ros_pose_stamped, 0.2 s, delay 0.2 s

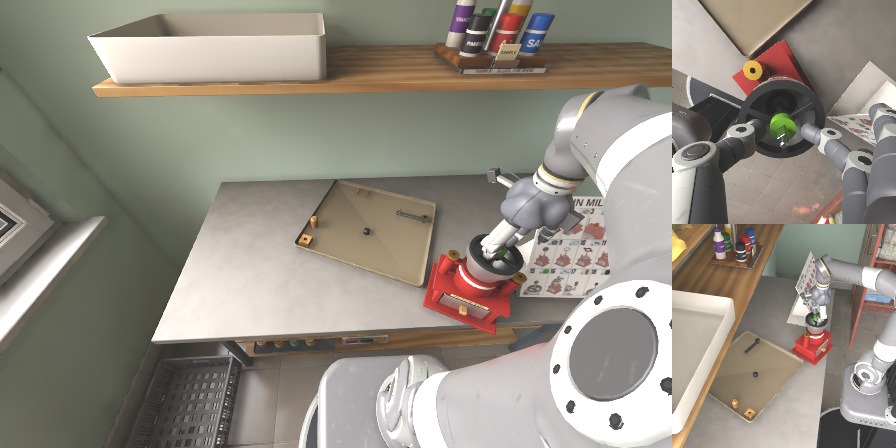R 334 -230 1077, 3 -4 -100, 43 -90 5, 40, tips 0 -33 176, 30 102 173, 0 30 178, -30 103 173. Base. Camera 19 153 1504, 68 -3 -73, -4 -100 0
pose: {position: {x: 0.3336, y: -0.2296, z: 1.0769}, orientation: {x: 0.975, y: 0.222, z: 0.010, w: 0.023}}
gripper: {position: 0.0402}
thumb: {thumb_x: 0.0000, thumb_y: -0.0331, thumb_z: 0.1758}
index: {index_x: 0.0303, index_y: 0.1025, index_z: 0.1729}
middle: {middle_x: 0.0000, middle_y: 0.0304, middle_z: 0.1780}
ring: {ring_x: -0.0303, ring_y: 0.1027, ring_z: 0.1726}
base: {forward: 0.0000, left: 0.0000, turn_left: 0.000}

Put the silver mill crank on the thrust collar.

pose: {position: {x: 0.3488, y: -0.2269, z: 1.1061}, orientation: {x: 0.965, y: 0.259, z: 0.011, w: 0.030}}
gripper: {position: 0.0485}
thumb: {thumb_x: 0.0000, thumb_y: -0.0367, thumb_z: 0.1758}
index: {index_x: 0.0303, index_y: 0.1240, index_z: 0.1577}
middle: {middle_x: 0.0000, middle_y: 0.0347, middle_z: 0.1780}
ring: {ring_x: -0.0303, ring_y: 0.1222, ring_z: 0.1591}
